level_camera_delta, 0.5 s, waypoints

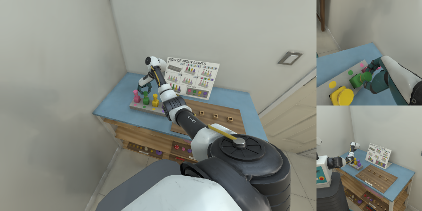R -94 527 582, 0 100 0, -99 0 -16, 25, tips 15 27 124, 24 68 125, 6 67 125, -9 40 61, -21 39 55. Base. Head -32 49. Camera 680, 0 76 65, 100 0 0

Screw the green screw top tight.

R500501498500596500485t502518495i498490498m500492497r500501496l500501497 B500500500
